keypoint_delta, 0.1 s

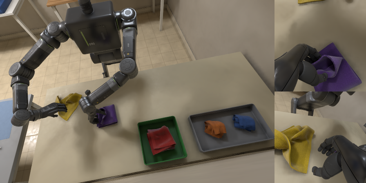R -603 803 328, 4 100 6, 65 -8 76, 46, tips 15 16 124, 21 77 125, 4 78 125, -13 78 122, -28 80 109. L -336 871 319, 49 86 13, 84 -51 21, 34, tips 15 -22 124, 21 -71 125, 4 -71 125, -13 -71 122, -27 -73 110. Base. Camera 910, -9 87 49, 99 10 0

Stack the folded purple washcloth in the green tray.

R500500500497500497503500503t500501500i500499500m500500500r500500500l500500500 L497496500488510496493501497t500500500i500500500m500500501r500500500l500500500 B500500500
